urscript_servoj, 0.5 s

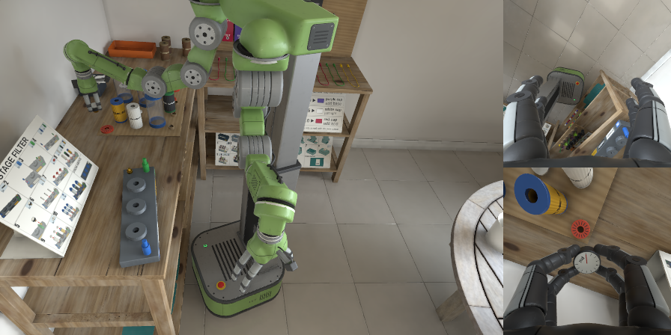R joints 31 17 38 57 51 -143 -69, 509 -480 165, -1 -9 -100, -3 100 -9, 19, tips 19 -17 145, 18 18 145, -18 19 146, -18 -19 146. L joints 73 -43 96 64 108 161 -133, 180 510 222, 0 0 -100, 98 20 0, 126, tips 18 74 147, 18 -74 147, -18 -74 147, -18 74 147. Torso joints 835. Base. Camera 431 861 965, -35 -65 -68, -91 41 8
servoj([0.5457, 0.2923, 0.6715, 0.9980, 0.8940, -2.4917, -1.1990]) # right
rq_move(217) # right
set_thumb([0.019, -0.017, 0.145]) # right
set_index([0.018, 0.018, 0.145]) # right
set_middle([-0.018, 0.019, 0.146]) # right
set_ring([-0.018, -0.019, 0.146]) # right
servoj([1.2677, -0.7564, 1.6803, 1.1228, 1.8913, 2.8143, -2.3212]) # left
rq_move(0) # left
set_thumb([0.018, 0.074, 0.147]) # left
set_index([0.018, -0.074, 0.147]) # left
set_middle([-0.018, -0.074, 0.147]) # left
set_ring([-0.018, 0.074, 0.147]) # left
set_torso([0.835])
set_base([0.000, 0.000, 0.0000])

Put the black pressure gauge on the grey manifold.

servoj([0.3112, 0.0347, 0.9070, 1.0974, 1.1167, -2.7882, -1.4696]) # right
rq_move(247) # right
set_thumb([0.018, -0.006, 0.140]) # right
set_index([0.018, 0.000, 0.138]) # right
set_middle([-0.018, -0.002, 0.137]) # right
set_ring([-0.018, 0.002, 0.137]) # right
servoj([1.2682, -0.7560, 1.6807, 1.1219, 1.8920, 2.8144, -2.3224]) # left
set_base([0.000, 0.000, 0.0001])
